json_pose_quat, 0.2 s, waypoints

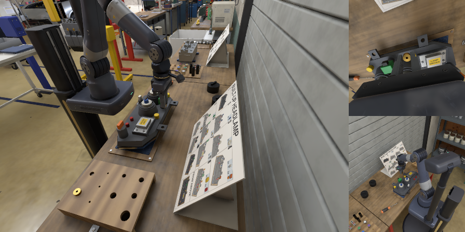R 458 -132 1013, 0 -1 -100, -3 -100 1, 21. Base. Camera 649 -701 1417, -20 76 -63, 97 23 -3
{"arm": {"position": [0.458, -0.132, 1.013], "rotation": [0.003, 1.000, -0.014, -0.002], "gripper": 0.021}, "base": [0.000, 0.000, 0.000]}

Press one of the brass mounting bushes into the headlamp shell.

{"arm": {"position": [0.470, -0.072, 1.014], "rotation": [-0.001, 1.000, -0.014, -0.001], "gripper": 0.000}}
